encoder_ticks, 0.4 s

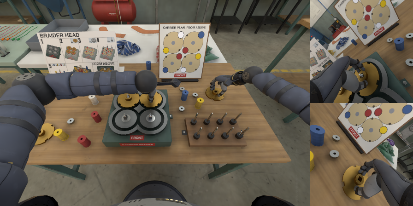R joints 64 55 -74 73 82 -43 -7, 644 -359 24, 0 0 -100, 93 37 0, 41, tips 15 18 124, 24 75 125, 6 75 125, -10 40 67, -22 39 60. L joints 80 23 -91 107 42 -87 89, 534 18 101, 1 0 -100, -100 -5 -1, 30, tips 14 -26 125, 25 -70 126, 6 -72 126, -10 -43 56, -22 -42 51. Torso joints 684. Base. Head 0 52. Camera 126 0 569, 62 0 -78, 0 -100 0
2771,2672,1205,2880,2976,1555,1971,41,15,18,124,24,75,125,6,75,125,-10,40,67,-22,39,60,2958,2308,1012,3266,2527,1062,3059,30,14,-26,125,25,-70,126,6,-72,126,-10,-43,56,-22,-42,51,684,0,0,2048,2048,2636

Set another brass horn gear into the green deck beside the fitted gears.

2761,2668,1205,2872,2976,1571,1964,30,15,23,124,24,66,125,6,66,125,-10,40,67,-21,39,60,2981,2331,1024,3295,2554,1026,3084,57,14,-12,124,24,-81,126,6,-84,125,-10,-41,60,-21,-40,56,686,0,0,2048,2048,2636
